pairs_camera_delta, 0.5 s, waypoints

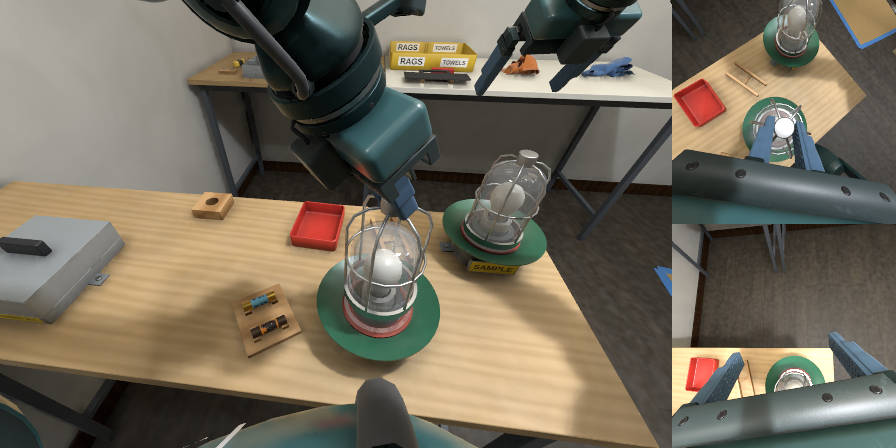R 279 -213 433, -3 28 96, 100 -7 5, 110. L 55 -27 281, 44 45 78, 53 56 -63, 24. Base. Head 7 42. Camera 406, 0 -74 -67

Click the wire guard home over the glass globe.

R: position x=+0 y=+0 z=+0 rotation rx=-0.1 ry=-0.9 rz=-0.3 grip=+1 | L: position x=-1 y=+15 z=+14 rotation rx=-0.1 ry=+0.1 rz=+0.1 grip=-10 | base forward=-1 left=+0 turn_left=+0.0
